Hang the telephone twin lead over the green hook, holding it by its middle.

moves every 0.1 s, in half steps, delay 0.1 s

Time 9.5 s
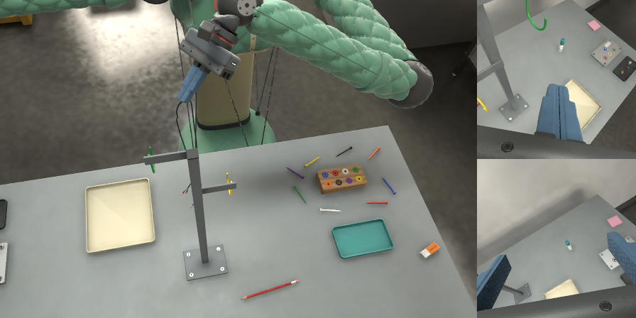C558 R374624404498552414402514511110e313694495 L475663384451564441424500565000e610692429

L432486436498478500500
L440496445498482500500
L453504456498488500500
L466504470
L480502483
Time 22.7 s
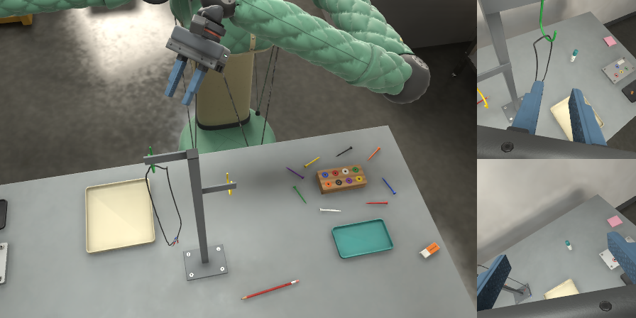C558 R374624404498552414402514510110e313694495 L474662384460563433414500551030e607686428

hold
hold
hold
hold
hold
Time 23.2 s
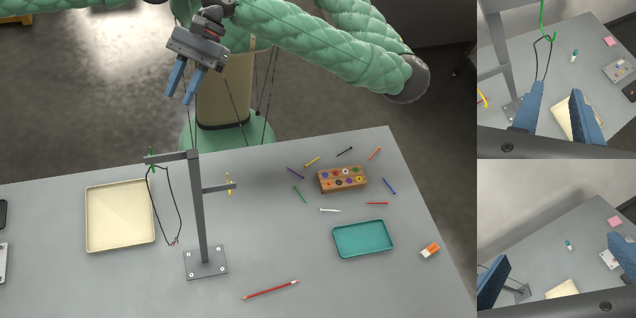C558 R374624404498552414402514510110e313694495 L474662384460563433414500551030e607687428

hold
hold
hold
hold
hold
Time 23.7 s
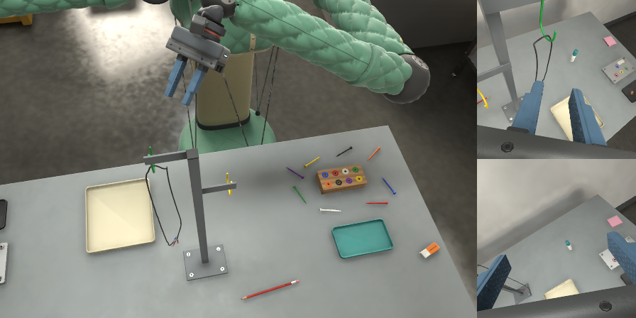C558 R374624404498552414402514510110e313694495 L474662384460563433414500551030e607687428

done
